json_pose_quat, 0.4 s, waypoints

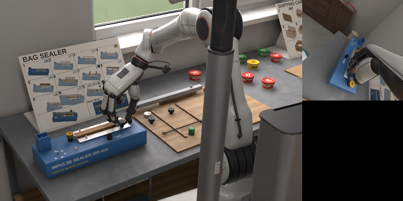R 528 136 106, 2 0 -100, -8 100 0, 26, tips 21 43 176, 34 90 178, 9 90 177, -14 57 94, -30 56 85. Base. Camera -729 631 887, 80 -39 -47, -43 -90 1
{"arm": {"position": [0.528, 0.136, 0.106], "rotation": [0.012, -0.041, 0.999, 0.001], "gripper": 0.026, "thumb": [0.021, 0.043, 0.176], "index": [0.034, 0.090, 0.178], "middle": [0.009, 0.090, 0.177], "ring": [-0.014, 0.057, 0.094], "little": [-0.030, 0.056, 0.085]}, "base": [0.000, 0.000, 0.000]}

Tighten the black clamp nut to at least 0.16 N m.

{"arm": {"position": [0.529, 0.136, 0.103], "rotation": [0.000, -0.345, 0.939, 0.003], "gripper": 0.015, "thumb": [0.021, 0.049, 0.176], "index": [0.034, 0.084, 0.178], "middle": [0.009, 0.084, 0.177], "little": [-0.030, 0.055, 0.084]}}
